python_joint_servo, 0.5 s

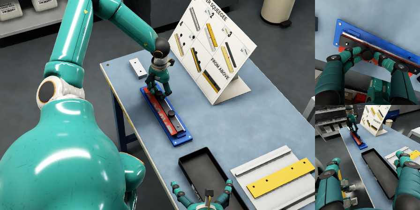R joints 30 32 -3 143 76 -82 80, 335 -46 243, 24 86 -45, 96 -26 2, 126, tips 0 -75 146, 12 74 147, -12 74 147. L joints -44 123 23 110 -74 49 -33, 335 456 70, -1 1 -100, 55 -84 -1, 28, tips 0 23 146, 12 -22 147, -12 -22 147. Torso joints 472. Base. Camera 114 -440 1120, 15 62 -77, 97 -23 1
right.servo_j([0.520, 0.550, -0.052, 2.499, 1.333, -1.432, 1.397])
right.gripper.move(0.126)
right.move_thumb(0.000, -0.075, 0.146)
right.move_index(0.012, 0.074, 0.147)
right.move_middle(-0.012, 0.074, 0.147)
left.servo_j([-0.768, 2.149, 0.404, 1.927, -1.292, 0.848, -0.583])
left.gripper.move(0.028)
left.move_thumb(0.000, 0.023, 0.146)
left.move_index(0.012, -0.022, 0.147)
left.move_middle(-0.012, -0.022, 0.147)
torso.move(0.472)
base.move(0.000, 0.000, 0.000)

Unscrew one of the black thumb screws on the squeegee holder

left.servo_j([-0.800, 2.129, 0.449, 1.929, -1.314, 0.869, -1.703])
left.move_thumb(0.000, 0.022, 0.145)
